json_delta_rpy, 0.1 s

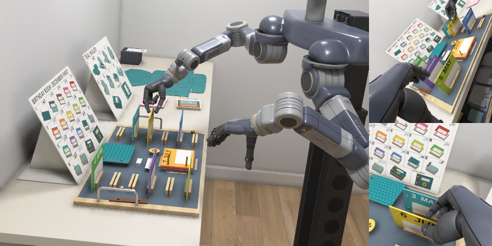R 488 -276 124, 14 45 -88, 96 -28 0, 4, tips 15 33 124, 16 60 126, 6 44 74, -10 40 66, -21 39 60. L 374 327 206, 14 -21 -97, -54 80 -26, 96, tips 15 12 123, 21 -106 124, 4 -106 125, -13 -107 122, -28 -104 102. Base. Camera 835 1600 763, -23 -91 -34, -97 22 7

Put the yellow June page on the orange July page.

{"right": {"position": {"x": -0.1, "y": -0.2, "z": -2.4}, "grip": 0.00, "thumb": {"thumb_x": 0.0, "thumb_y": 1.0, "thumb_z": 0.0}, "index": {"index_x": 0.2, "index_y": -2.0, "index_z": 0.0}}}
